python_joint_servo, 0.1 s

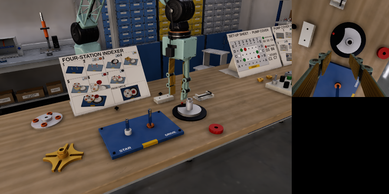R joints -20 40 102 -1 38 97, 756 261 117, -1 -1 -100, 97 24 -1, 60. Torso joints 100. Camera 1469 -189 494, -84 34 -43, 41 91 -6
arm.servo_j([-0.349, 0.695, 1.785, -0.017, 0.671, 1.692])
arm.gripper.move(0.060)
torso.move(0.100)

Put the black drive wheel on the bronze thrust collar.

arm.servo_j([-0.389, 0.718, 1.731, 0.004, 0.691, 1.959])
